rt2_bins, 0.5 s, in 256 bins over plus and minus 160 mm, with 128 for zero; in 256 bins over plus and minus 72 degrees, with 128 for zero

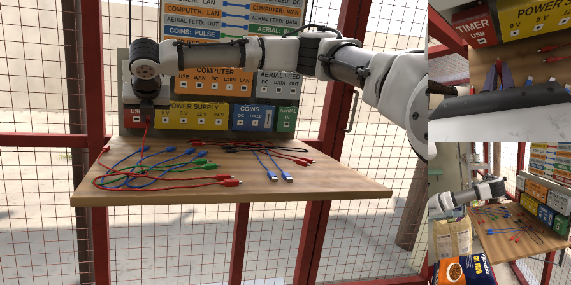R 902 -62 88, 59 -42 -69, -57 -82 1, 12. Base. Camera 254 361 231, 65 -71 -26, -72 -69 7

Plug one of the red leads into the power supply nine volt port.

0 134 82 116 128 127 127 255 128 128 128
